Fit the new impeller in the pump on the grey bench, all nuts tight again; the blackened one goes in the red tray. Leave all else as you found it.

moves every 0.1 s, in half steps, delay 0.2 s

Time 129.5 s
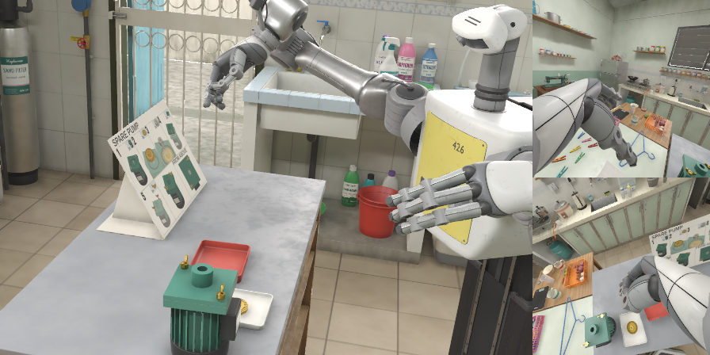C522 R483589574483566427425539553000t524558594i517566638m506551599r488549599e524580675 L555583432433562541569532564104t509510633i525388635m507387635r489387631e636640409

Rt500496498m501499493r500499493
R502500500i500498499r500501495
R502516488504496506500m500500496
R502534472512488514500
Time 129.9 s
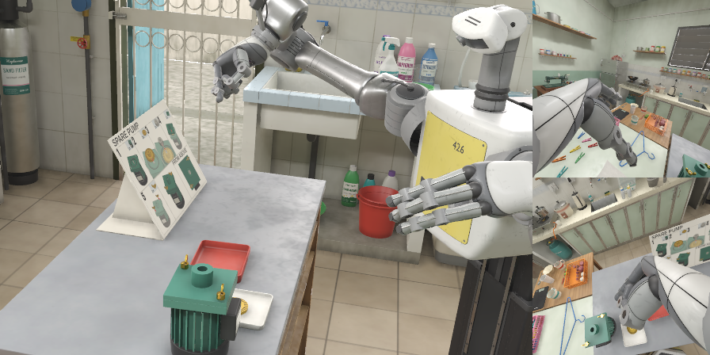C522 R483589574483566427425539553000t522548587i519551634m507547582r489543573e523580675 L555583432433562540569532564104t509510633i525388635m507387635r489387631e636640409

R504554456520480524500
R504568444528474530500i500502501
R504572438534468534500
R504570440536462536500
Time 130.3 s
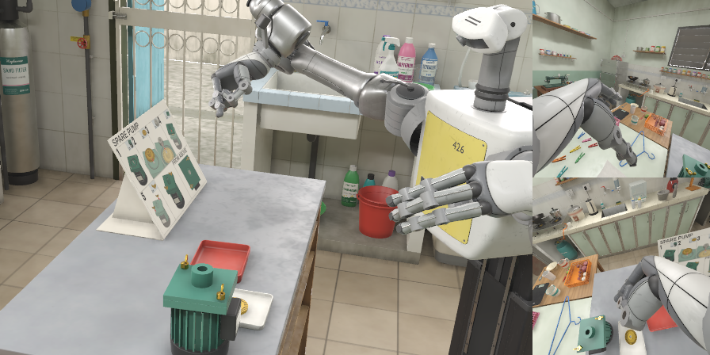C522 R483600566482573434414520546000t522547587i519549634m507547580r489544571e518583669 L555583432433562540569532564104t509510633i525388635m507387635r489387631e636640409

R506568442536460536500
R506566446536460534500
R504564446536458530500
R504564446538456528500
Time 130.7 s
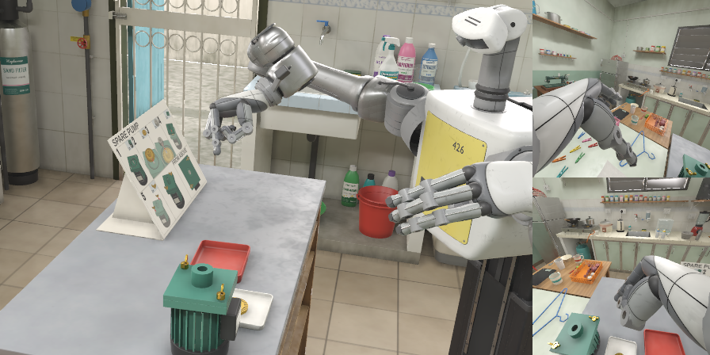C522 R484616554478584450403487521000t522547587i519551634m507547580r489544571e510587659 L555583431433562540569532564104t509510633i525388635m507387635r489387631e636640409

R504566444538456526500
R504568442538456524500
R504572440536456522500
R502572442534458518500
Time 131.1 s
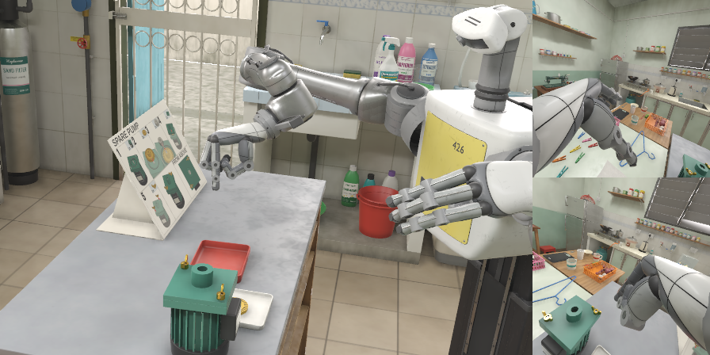C522 R484630542475591467407468483000t522547587i519551634m507547580r489544571e504592649 L555583431433562540569532564104t509510633i525388635m507387635r489387631e636640409

R502564450528466514500
R504552460520476508500
R502530478510486504500
R502510494
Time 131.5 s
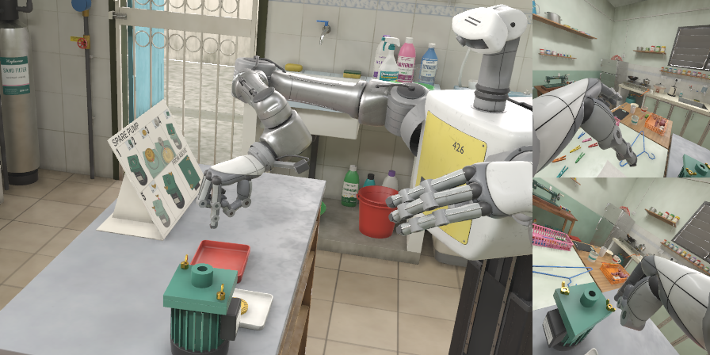C522 R484643532472594479417465456000t522547587i519551634m507547580r489544571e501595641 L555583431433562540569532564104t509510633i525388635m507387635r489387631e636639409

hold
hold
hold
hold
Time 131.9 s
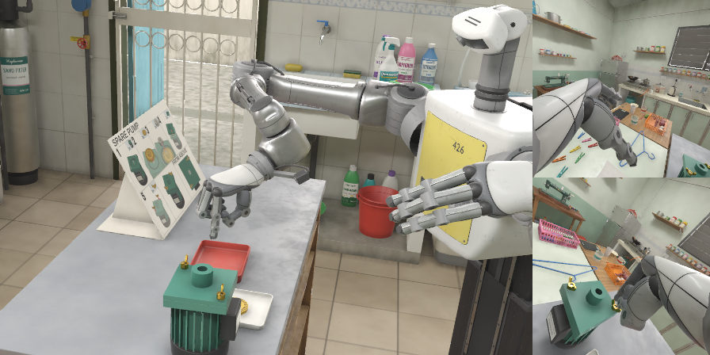C522 R484646530472594480419466452000t522547587i519551634m507547580r489544571e500597638 L555583432433562540569533564104t509510633i525388635m507387635r489387631e636639409

hold
hold
R502496504
hold
hold
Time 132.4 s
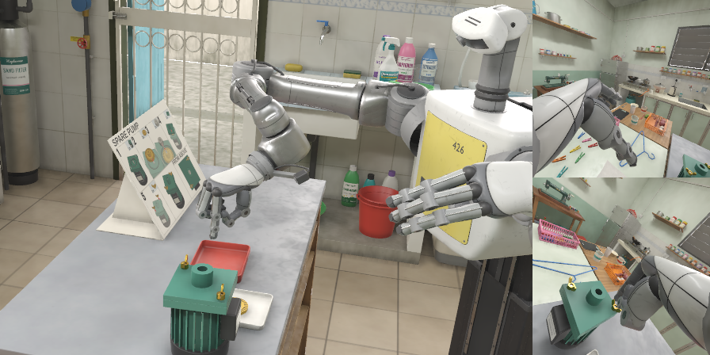C522 R484646530472594480419466452000t522547587i519551634m507547580r489544571e500597638 L555583431433562541569532564104t509510633i525388635m507387635r489387631e636640409

hold
R478508504
R452516508
R428526512500502500500
R420534512
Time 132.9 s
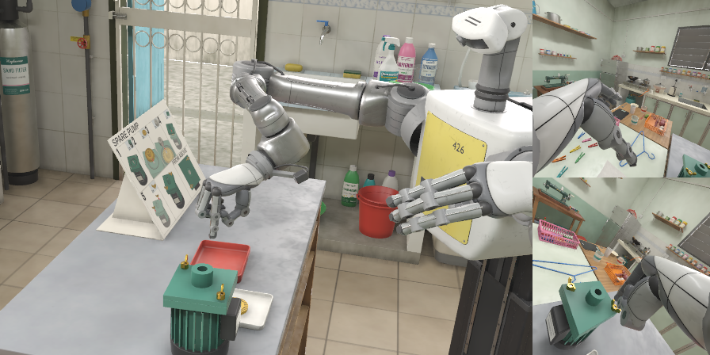C522 R481647530472594481419466452000t522547587i519551634m507547580r489544571e500597639 L555583431433562541569532564104t509510633i525388635m507387635r489387631e636640409

R438546510
R466554506
R488550504
R498538502
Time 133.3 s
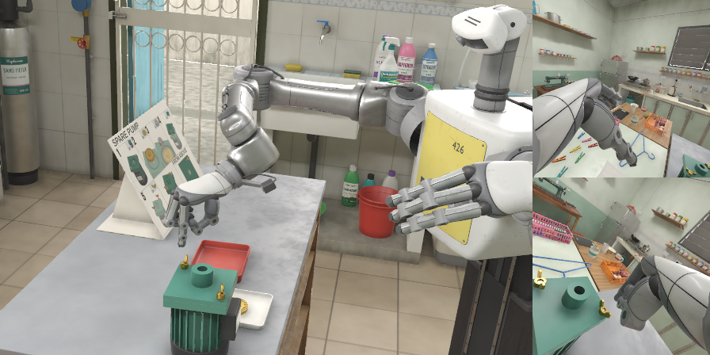C522 R467655532472594481419467452000t522547587i519551634m507547580r489544571e500603641 L554583431433562540569532564104t509510633i525388635m507387635r489387631e636640409

R502520494
R504506484
R508500478
R514498478
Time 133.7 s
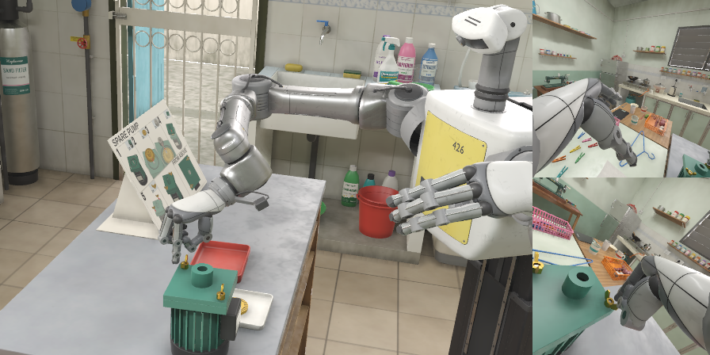C522 R466662531472594481419466453000t522547587i519551634m507547580r489544571e500607639 L555583431433562541569532564104t509510633i525388635m507387635r489387631e636640409

R528498484
R542496492
R544498514i500499500
R536498534
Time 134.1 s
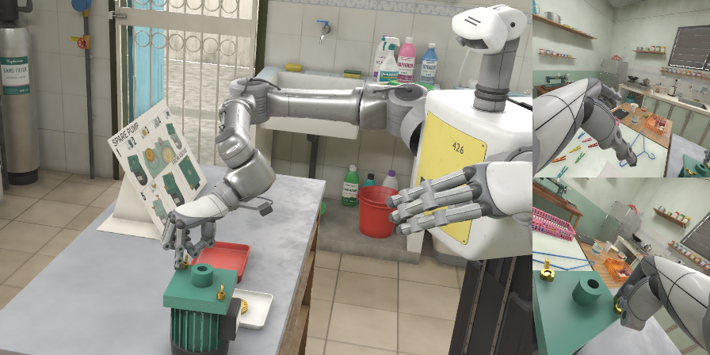C522 R469662527472594481419466453000t522547587i519553635m507547580r489544571e499607635 L555583431433562541569532564104t509510633i525388635m507387635r489387631e636640409

R514498548i500497499
R490498550
R466498536i500496499
R452498516500502500500i500498499
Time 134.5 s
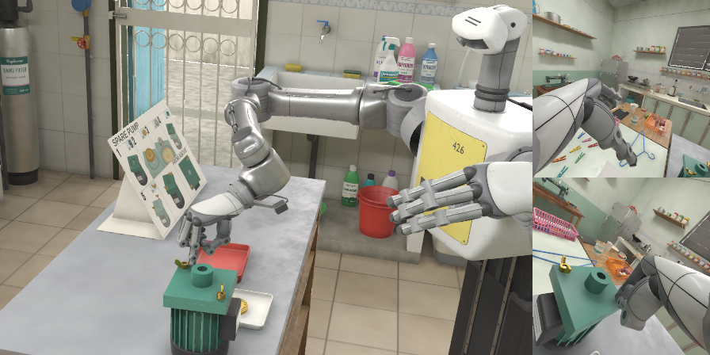C522 R475662533472594481419466453000t522547587i519553635m507547580r489544571e501607642 L555583431433562541569532564104t509510633i525388635m507387635r489387631e636640409

R456498488i499501500
R468498468i499501500
R492496456i499501500
R516496456i499502501
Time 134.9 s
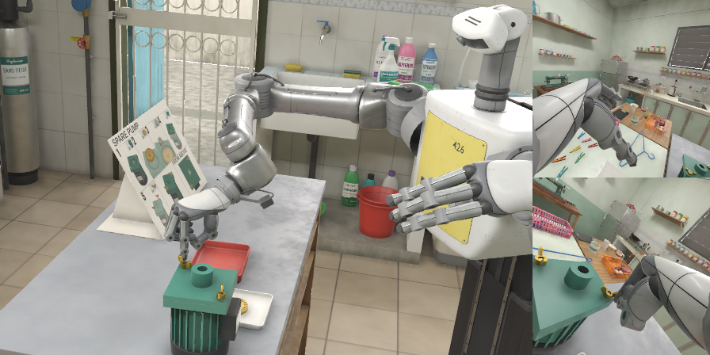C522 R466662534472594481418466453000t522547587i519547633m507547580r489544571e501606641 L555583432433562540569533564104t509510633i525388635m507387635r489387631e636640409

R540496470i499503501
R552498490i499503501
R548498518i499504501
R534498540
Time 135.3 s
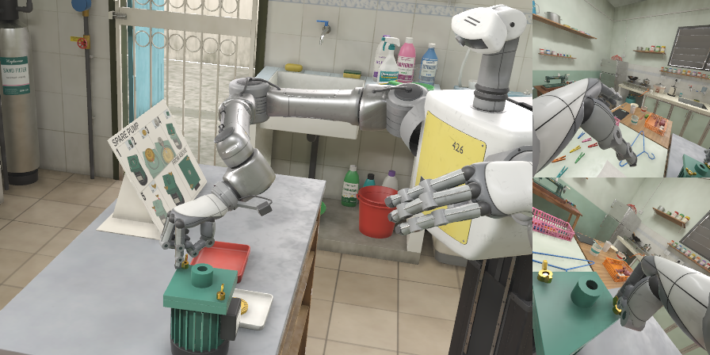C522 R470662526472594481418466453000t522547587i519550634m507547580r489544571e499607635 L554583431433562541569532564104t509510633i525388635m507387635r489387631e636640409

R508498552i499503501
R484498548
R462498532i499502500
R452498512
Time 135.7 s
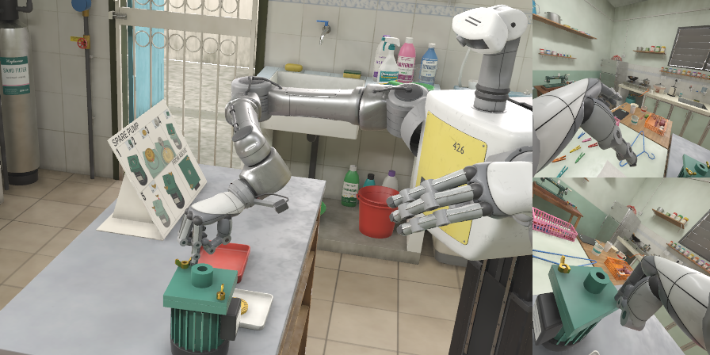C522 R475662533472594481419466453000t522547587i518552635m507547580r489544571e501606643 L555583431433562541569533564104t509510633i525388635m507387635r489387631e636639409

R458498484i499501500
R472498464i499504502
R498498454
R522498458i499502501
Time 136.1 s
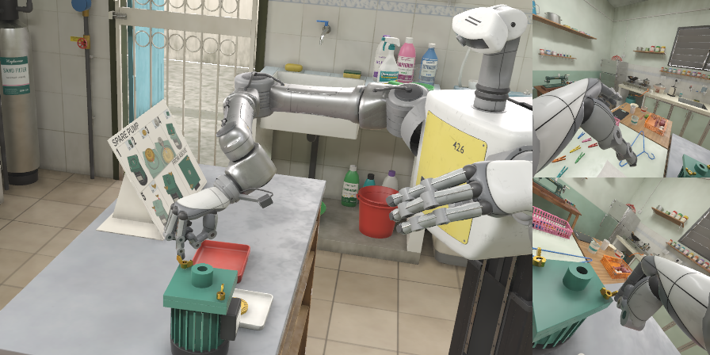C522 R466662533472594481418466453000t522547587i519550634m507547580r489544571e500606640 L555583432433562540569533564104t509510633i525388635m507387635r489387631e636640409

R542496474i499501500
R550496496
R544498524i500499500
R528498542i501494498
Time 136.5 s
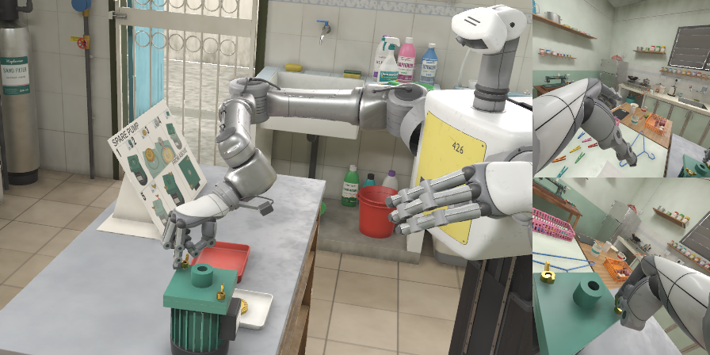C522 R470662526472594481418466453000t522547587i518556636m507547580r489544571e499607635 L554583431433562541569532564104t509510633i525388635m507387635r489387631e636640409

R504498550
R478498548i501493498
R460500530i500497499
R450500508
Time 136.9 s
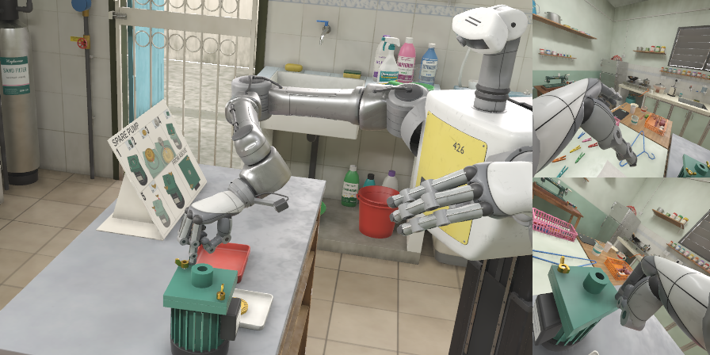C522 R474661533472594481419466453000t522547587i519551634m507547580r489544571e501606643 L555583431433562541569532564104t509510633i525388635m507387635r489387631e636639409

R462498480
R478496462i499501500
R498496464t500501500i499502501
R510498476
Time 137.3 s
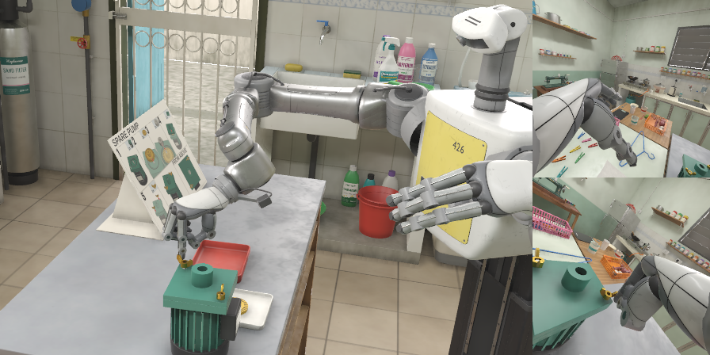C522 R466662534472594481418466453000t522547587i519547633m507547580r489544571e501605642 L555583432433562540569533564104t509510633i525388635m507387635r489387631e636640409

R512498490i499503501
Ri499504501
Ri499504501
Ri499504501
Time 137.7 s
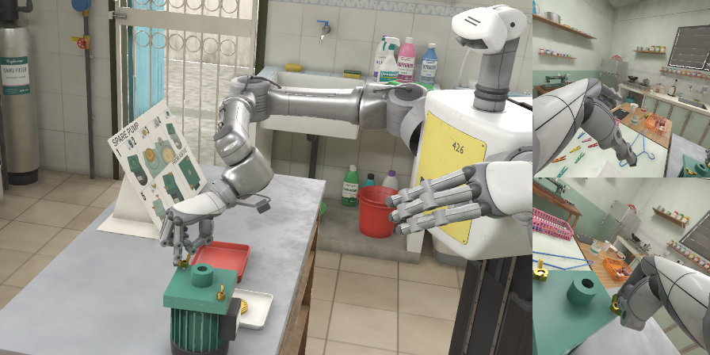C522 R467661528472594481418466453000t522547587i519550634m507547580r489544571e499606637 L555583431433562541569532564104t509510633i525388635m507387635r489387631e636640409

R504498500i499505501
R510498494
R518498490i498505502
R524498490
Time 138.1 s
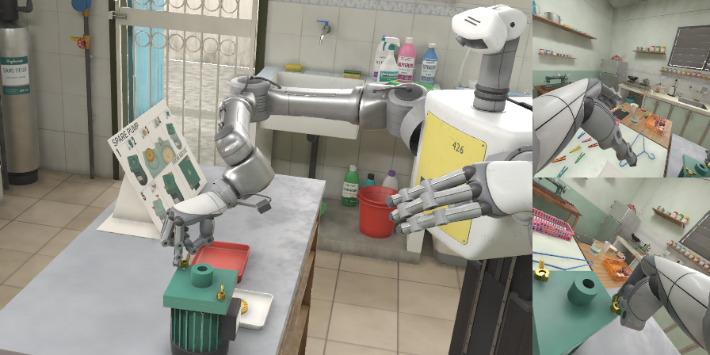C522 R467661528472594481418466453000t522547587i519552634m507547580r489544571e499606636 L555583431433562540569532564104t509510633i525388635m507387635r489387631e636640409

R528498496
R534498512i499501500
R536498528i500499500
R520498542i500496499
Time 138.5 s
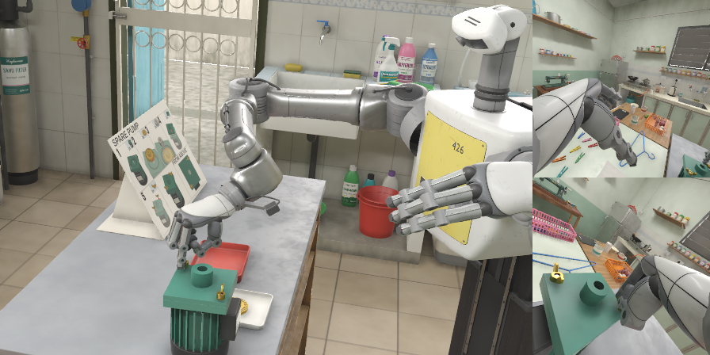C522 R473661527472594481419466453000t522548587i517560637m507547580r489544571e499607635 L555583431433562541569532564104t509510633i525388635m507387635r489387631e636640409

R498498550
R470498548i500493498
R452500538i500493498
R446500512i500495499
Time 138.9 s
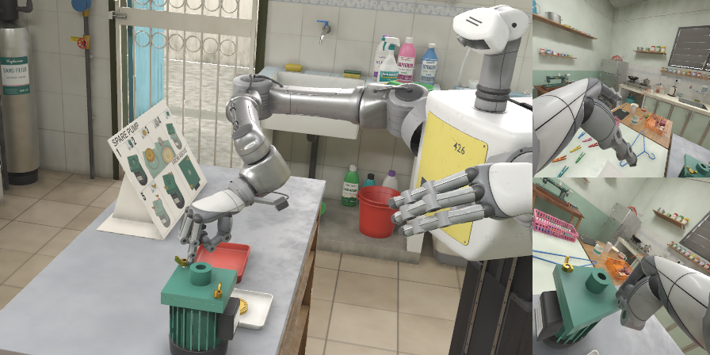C522 R475661532472594480419466452000t522548587i518559637m507547580r489544571e501606641 L555583431433562541569532565104t509510633i525388635m507387635r489387631e636639409

R454500482i500497499
R480498458i500499500
R506496450i499501500
R530496460i499502501
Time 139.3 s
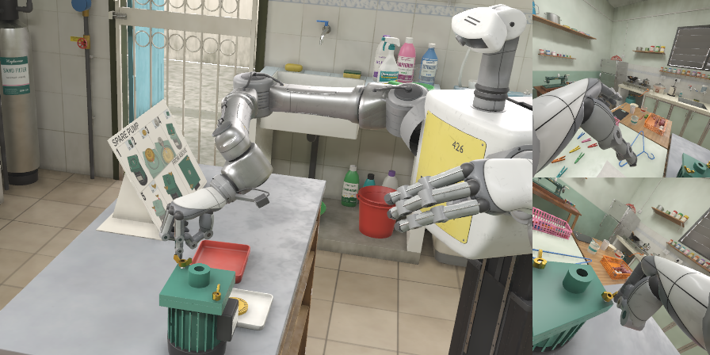C522 R465661532472594481418466453000t522547587i519547633m507547580r489544571e500605640 L554583432433562540569533564104t509510633i525388635m507387635r489387631e636640409

R546496478i499501500
R550496506i500499500
R542498530i500499500
R520498546i500499500
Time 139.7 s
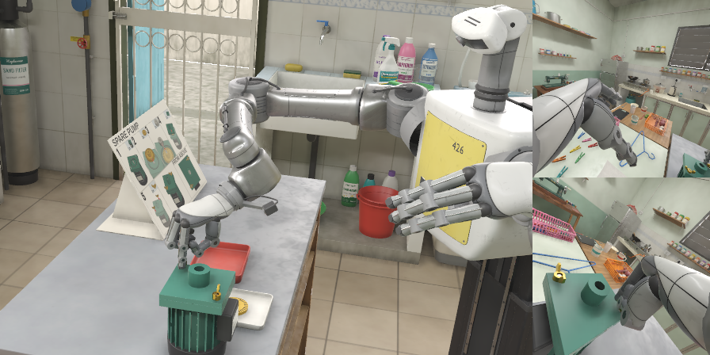C522 R472661526472594481418466453000t522548587i518554635m507547580r489544571e499607635 L555583431433562541569532564104t509510633i525388635m507387635r489387631e636640409

R498500550i500496499
R476500540i500496499
R460498526
R454498500
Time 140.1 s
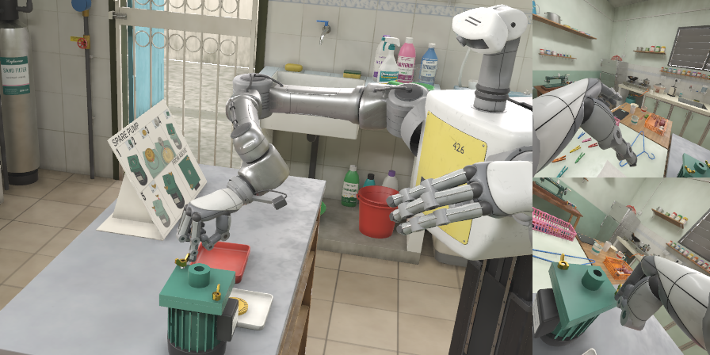C522 R473661535472594481419466453000t522548587i519550634m507547580r489544571e501605643 L555583431433562541569533564104t509510633i525388635m507387635r489387631e636640409

R460498478
R480498460i499503501
R502498454
R528498460i499503501
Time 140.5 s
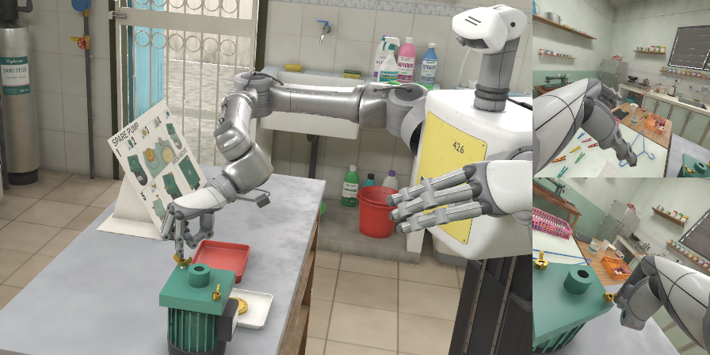C522 R465661533472594481418466453000t522548587i520546632m507547580r489544571e501605642 L555583432433562540569533564104t509510633i525388635m507387635r489387631e636640409

R546496476
R552496502i499502500
R542498528i500501500
R520498546i500499500
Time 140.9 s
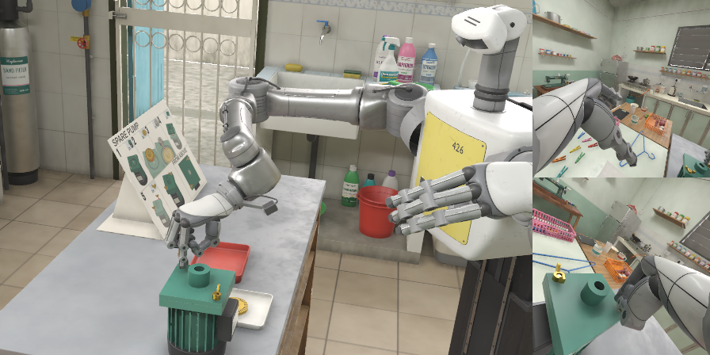C522 R472661526472594481418466453000t522548587i519551634m507547580r489544571e499606635 L555583431433562541569532564104t509510633i525388635m507387635r489387631e636640409

R498498550i500499500
R476500540
R462500524
R458498498
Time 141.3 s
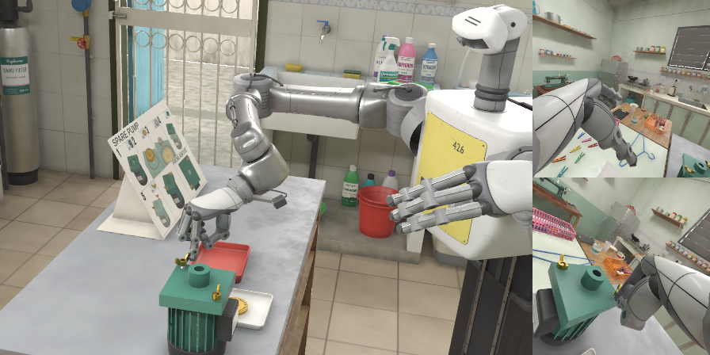C522 R473661535472594481419466453000t522548587i519550634m507547580r489544571e501605643 L555583432433562540569533564104t509510633i525388635m507387635r489387631e636640409

R466496478
R482498472
R498498478
R502492494
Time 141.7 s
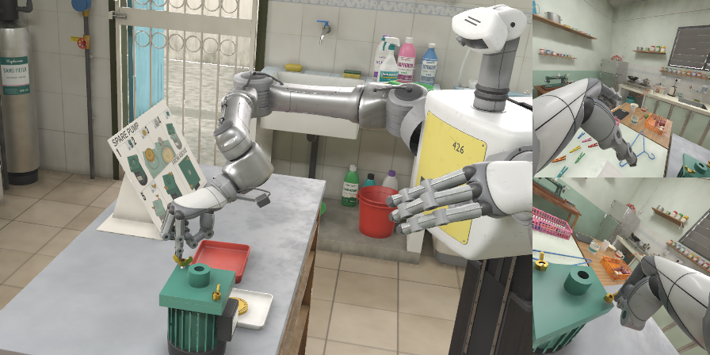C522 R466661532472594481418466453000t522548587i519550634m507547580r489544571e500605640 L555583431433562541569532564104t509510633i525388635m507387635r489387631e636640409

R500482504i500502501
R504462506i500503501
R512446496i500502501
R536454470498500498500
